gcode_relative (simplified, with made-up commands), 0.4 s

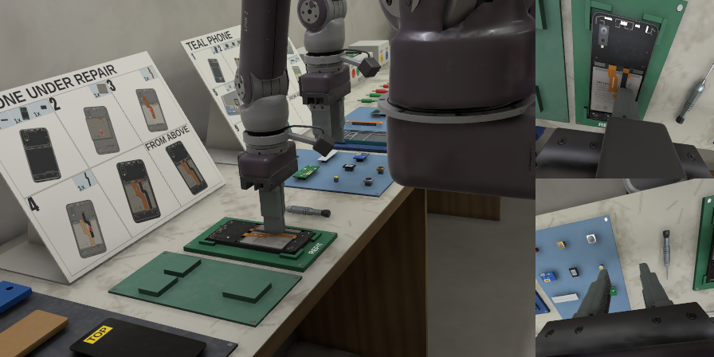R 386 -247 103, 0 0 -100, 0 100 0, 44. L 394 -46 26, 1 0 -100, 2 -100 0, 0. Base. Camera -75 730 428, 49 -80 -34, -87 -49 -9

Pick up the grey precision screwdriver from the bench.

T1 G91 G1 X1.6 Y5.5 Z-1.8
T2 G91 G1 X-4.2 Y11.3 Z50.0 A-7.6 B0.4 C0.0 S44.2
